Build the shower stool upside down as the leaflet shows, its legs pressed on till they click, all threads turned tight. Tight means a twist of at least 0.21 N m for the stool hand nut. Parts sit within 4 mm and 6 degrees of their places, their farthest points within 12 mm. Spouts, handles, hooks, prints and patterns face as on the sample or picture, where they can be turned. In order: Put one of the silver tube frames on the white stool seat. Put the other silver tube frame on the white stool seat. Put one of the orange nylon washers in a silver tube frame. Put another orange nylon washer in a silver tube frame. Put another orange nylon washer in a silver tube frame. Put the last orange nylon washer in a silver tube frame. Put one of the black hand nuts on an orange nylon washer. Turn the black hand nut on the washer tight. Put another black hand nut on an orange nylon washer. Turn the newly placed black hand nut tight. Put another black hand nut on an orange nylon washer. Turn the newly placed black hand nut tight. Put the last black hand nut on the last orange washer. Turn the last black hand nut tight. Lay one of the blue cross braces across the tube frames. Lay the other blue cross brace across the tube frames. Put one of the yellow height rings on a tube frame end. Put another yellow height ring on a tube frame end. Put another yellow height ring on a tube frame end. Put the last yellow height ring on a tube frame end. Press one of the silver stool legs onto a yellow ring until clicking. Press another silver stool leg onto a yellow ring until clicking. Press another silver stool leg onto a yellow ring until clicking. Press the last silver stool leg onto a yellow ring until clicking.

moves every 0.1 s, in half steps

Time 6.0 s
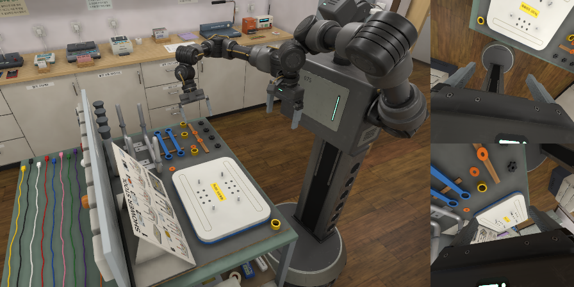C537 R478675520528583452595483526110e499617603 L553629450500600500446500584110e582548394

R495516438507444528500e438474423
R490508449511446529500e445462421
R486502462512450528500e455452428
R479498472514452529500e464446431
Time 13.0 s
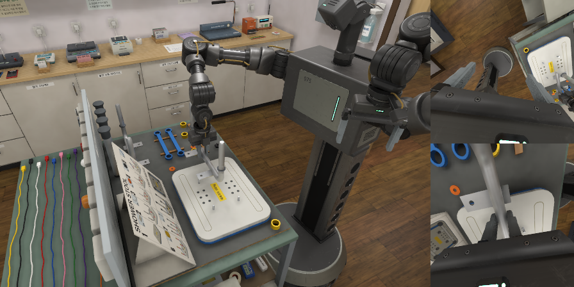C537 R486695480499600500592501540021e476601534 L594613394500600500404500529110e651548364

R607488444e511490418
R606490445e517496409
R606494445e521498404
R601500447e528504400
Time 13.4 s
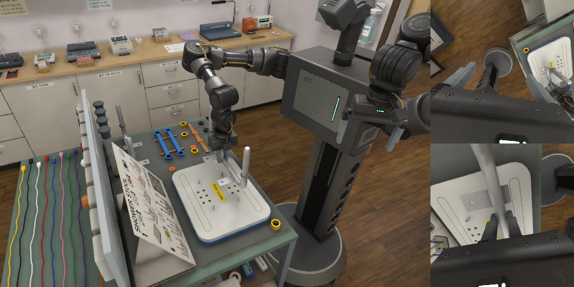C537 R507693469499600500592500540021e479599516 L594613394500600500404500529110e651548364

R585514456e527514413
R564524467e520522434
R535530483e511524464
R511528494
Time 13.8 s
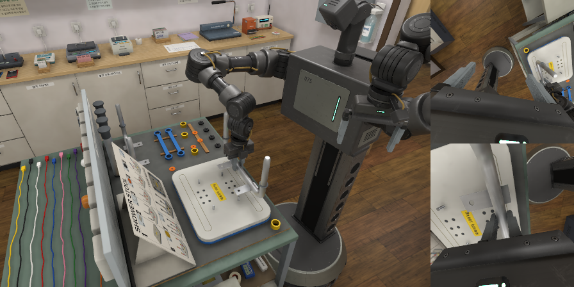C537 R520697462500600500591500540021e483603502 L594614394500600500404500529110e651548364

R500524500
R499518501
R500512500
R500506500
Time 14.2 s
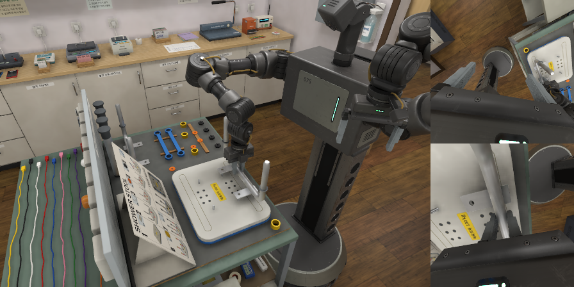C537 R520701462500600500591500541021e483606501 L594613394500600500404500529110e651549364

hold
hold
hold
hold
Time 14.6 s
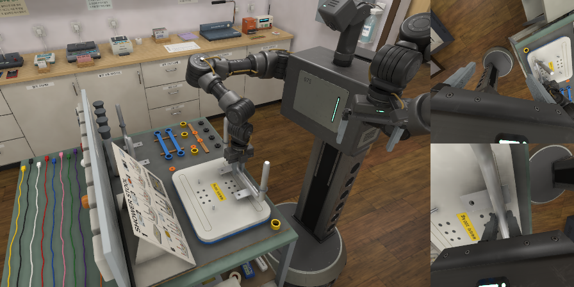C537 R520702462500600500591500541021e483607501 L594613394500600500404500529110e651549364

hold
R501500499
R500502497
R498504496
R497506497
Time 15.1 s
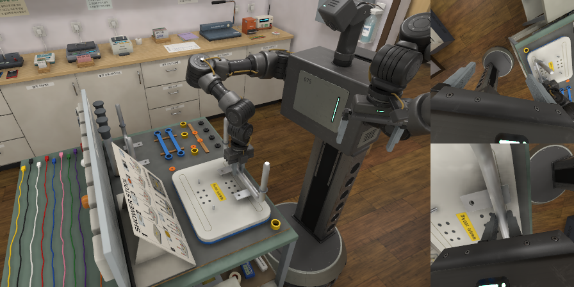C537 R520702461500600500591500541021e483607501 L594613394500600500404500529110e651549364

R500510500
R500512500
R500510500
R500510500
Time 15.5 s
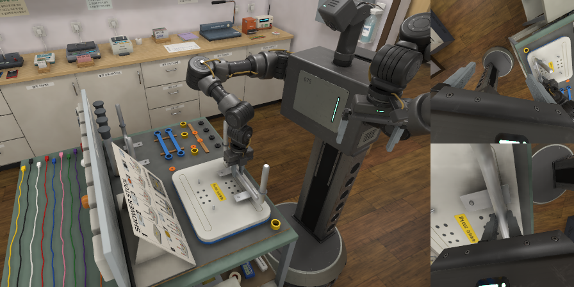C537 R520705461500600500591500540021e483609501 L594613394500600500404500529110e651549364

R500510500
R500510500
R500510500
R503512500
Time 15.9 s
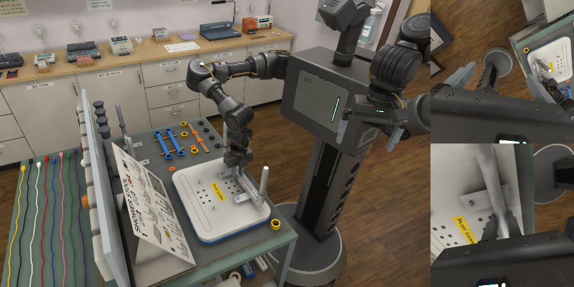C537 R520707461500600500591500541021e483611501 L594613394500600500404500529110e651549364

R501510499
R500506500
hold
hold
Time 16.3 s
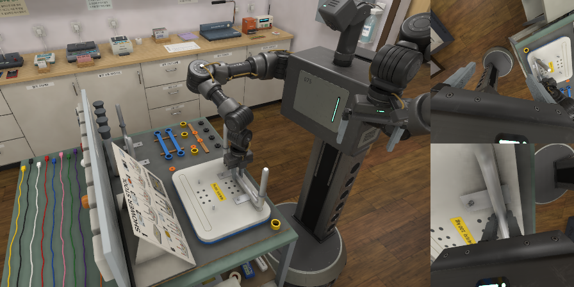C537 R520709461500600500591500541021e483612501 L594613394500600500404500529110e651549364

R501502501500500500511
hold
hold
R500500500
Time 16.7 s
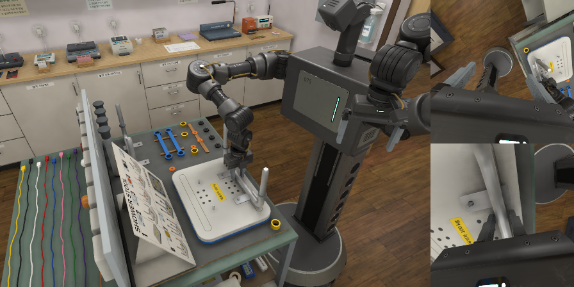C537 R520709461500600500591500541032e483613500 L594613394500600500404500529110e651549364

R500484500
R500458500
R500436500500492500500
R499424501501478499500
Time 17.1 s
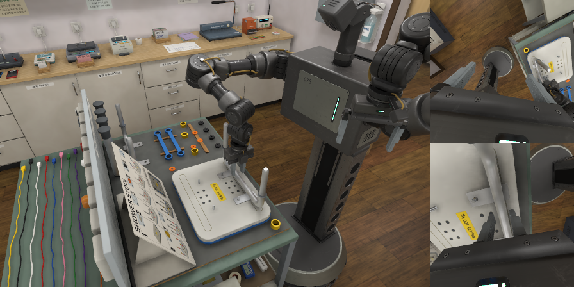C537 R520700461500600500590500544032e483607501 L594613394500600500404500529110e651549364

R499420501503466497500e503428514
R497418503504460496500e506424517
R494418503504458496503e508430518
R493420504504458496500e513422521
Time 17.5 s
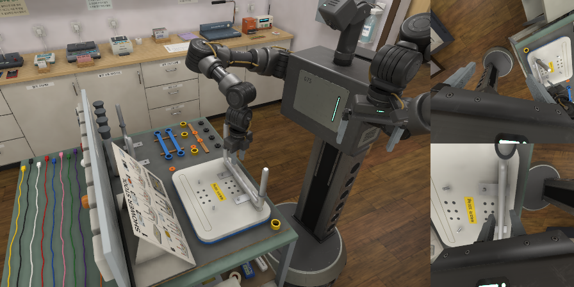C537 R519684462503600502575496566032e484593505 L594613394500600500404500529110e651548364

R489420506503460497500e519412523
R486420506503460497500e522418526
R482420508504458496500e518432530
R478422509506458497500
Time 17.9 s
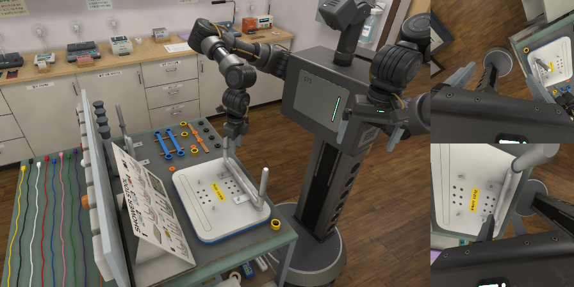C537 R516668463504600505553493584035e487578510 L594613394500600500404500529110e651548364

R471426514506458497500
R464430515504460498500e525436532
R455434519504458498500e531432534
R447440522504458498500e529442533
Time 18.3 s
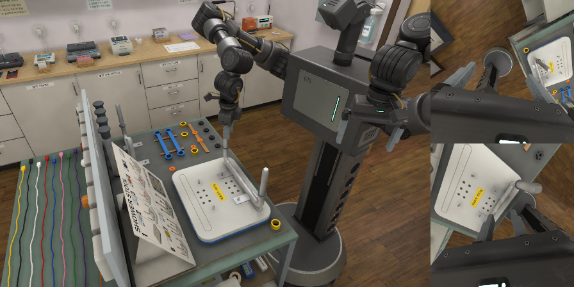C537 R509655466503600509527490596035e492565516 L594613394500600500404500529110e651548364

R440452526506458500500
R432464526506458500500
R426478529506458500500
R422490531506458500500
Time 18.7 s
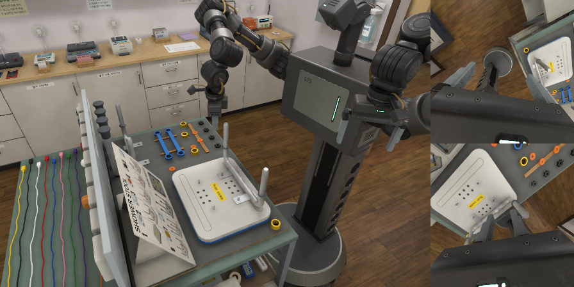C537 R495648472500599513499487599035e495560522 L594613394500600500404500529110e651548364

R422502531504458501500
R423512530504458501500
R426518529504458501500
R426524529504458501500
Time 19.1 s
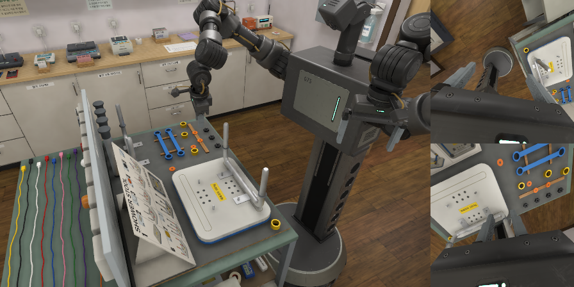C537 R480650478496599516471484594035e493561525 L594613394500600500404500529110e651548364

R427526528504458504500e492508506
R426530527504458504500e488514508
R427530528504458504500e483522512
R427532528503458503500e482526513
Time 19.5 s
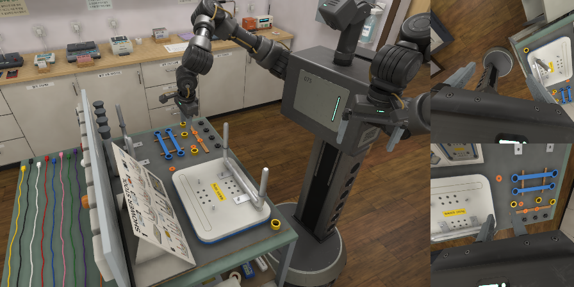C537 R466656483490598516446481582035e491564526 L594613394500600500404500529110e651548364

R426530527503458503500
R427530525503458503500
R429532527503458506500e477534522
R429532527503458506500e473542526
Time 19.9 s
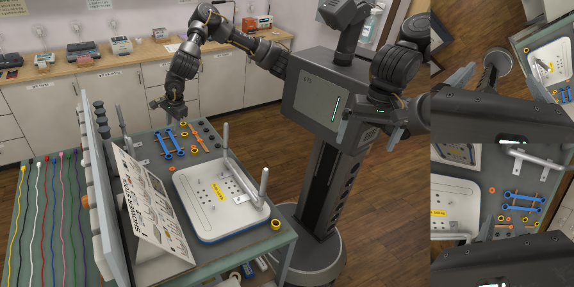C537 R451663489483597515425478563035e487569529 L594613394500600500404500529110e651548364

R429534527502458504500e471548531
R427536525502458504500e474550531
R430536525502458504500e477548531
R431536524503458506500e478550529
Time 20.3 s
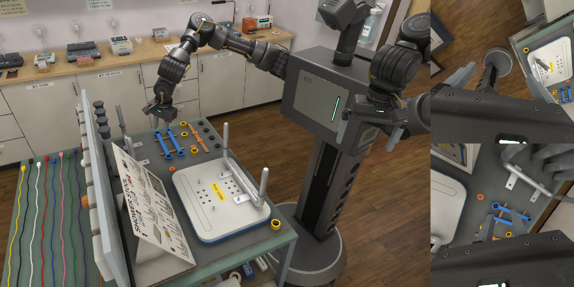C537 R437670494477597510411475539035e482579535 L594613394500600500404500529110e651548364

R433538522502458507500e480550530
R433542522500458506500e481554535
R433544522500458506500e483558533
R436546522500458506500e484562535
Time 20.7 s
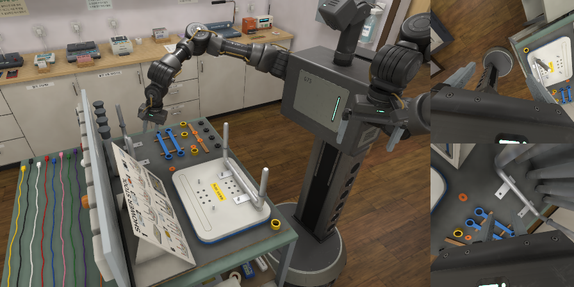C537 R424678498472596504405472512035e478589541 L594613394500600500404500529110e651548364

R438548519500458506500e487558526
R440550521500458506500
R443552518500458506500
R445556515499458504500e493552513
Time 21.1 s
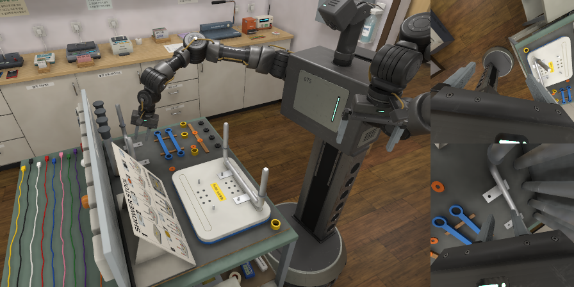C537 R412688502469595496406469485035e476600544 L594613394500600500404500529110e651548364

R449558510499458504500e493556504
R455558507499460504500
R463554501499468504500
R474548495497482503500
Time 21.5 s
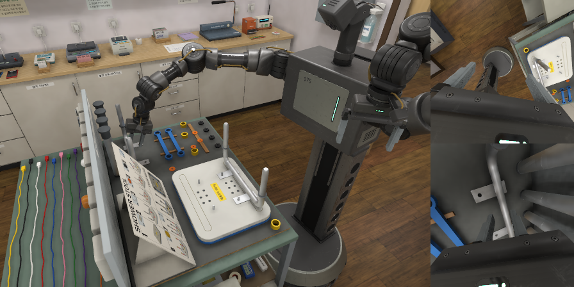C537 R403700503469594487413467463035e475610543 L594613394500600500404500529110e651548364

R487536493499492501500
hold
hold
R500498500
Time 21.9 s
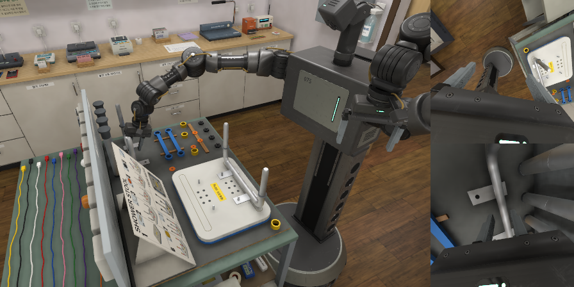C537 R402703503469594486414466462035e474614541 L594613394500600500404500529110e651548364

hold
R501500499500502500500
R504500493501510499500
R507500487501520496500
R509500481503530494500
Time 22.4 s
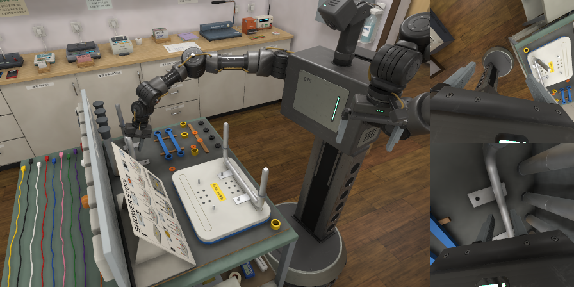C537 R403703501469594488412467467035e474614539 L594613394500600500404500529110e651548364

R513500480501536493500
R516500477503538491500
R516500477503540491500
R518502475501542490500
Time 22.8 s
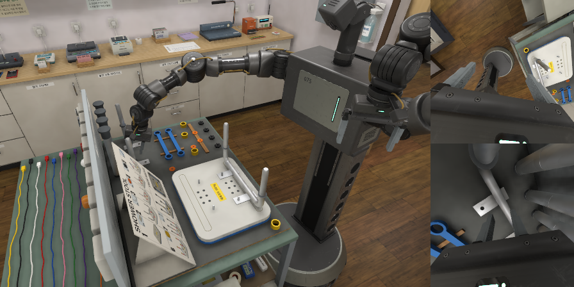C537 R406703497473596497404472490035e475615529 L594613394500600500404500529110e651548364

R519502477501542490500
R520500475501542490500
R520500475500540492500
R522500477500540492500
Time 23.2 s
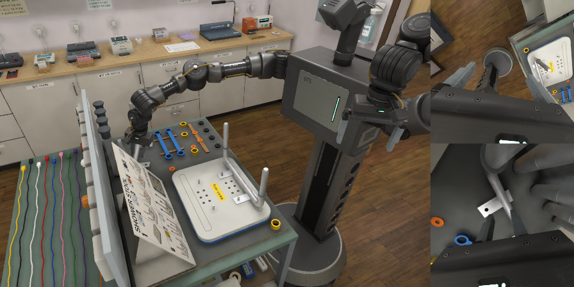C537 R409703492479598503404479518035e477619517 L594613394500600500404500529110e651548364

R523500478500542492500
R525500479498542490500
R526500481497542492500
R529500483496540493500
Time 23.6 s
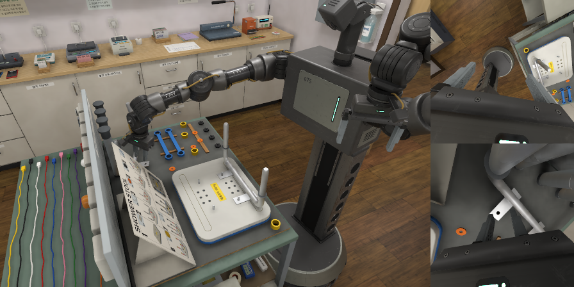C537 R414703488487599507412485545035e482624503 L594613394500600500404500529110e651548364

R532502486496540493500e501494496
R532500492494542492500e492480517
R531498496494542492500e486474530
R533500500494542492500e482470546
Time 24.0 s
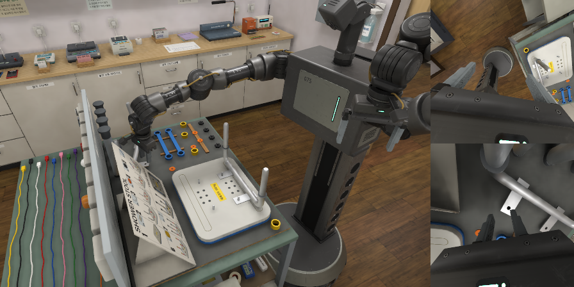C537 R420703486493600506428491569035e481622505 L594613394500600500404500529110e651548364

R534500502493540493500e478476559
R534500507493540493500e478480564
R530498512491542495500e481484570
R529500516493542496500e486488571
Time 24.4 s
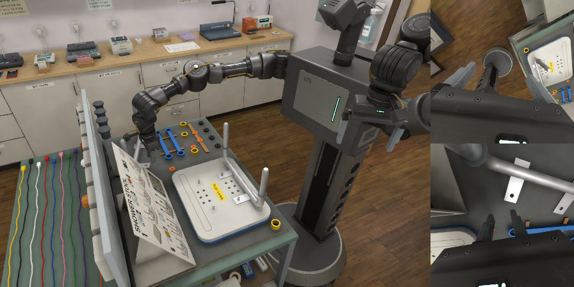C537 R427704487499600502449497586035e477617517 L594613394500600500404500529110e651548364

R526498516491542497500e486488574
R526500519490540496500e490490573
R523498519490542496500e492494567 Le501500499
R521500522490542496500
